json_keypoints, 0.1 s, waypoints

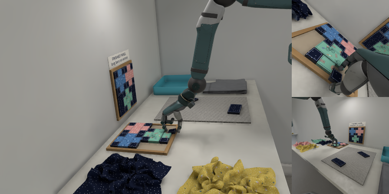R 588 -180 29, 3 2 -100, 92 -39 2, 26, tips 15 18 125, 15 75 125, 6 44 74. Base. Camera 685 837 518, 0 -95 -30, -99 3 -10
{"arm": {"points": [584.7, -182.1, 148.9, 566.9, -170.7, 28.6, 609.5, -188.5, 29.4], "thumb": [14.7, 18.2, 124.7], "index": [15.3, 74.8, 125.4], "middle": [6.4, 44.0, 73.6]}, "base": [0.0, 0.0, 0.000]}

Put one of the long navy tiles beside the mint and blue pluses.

{"arm": {"points": [570.9, -178.0, 151.0, 564.7, -170.4, 29.1, 608.0, -188.7, 35.0], "thumb": [14.7, 18.4, 124.7], "index": [15.3, 74.5, 125.4], "middle": [6.2, 43.9, 72.4]}, "base": [0.0, 0.0, -0.001]}
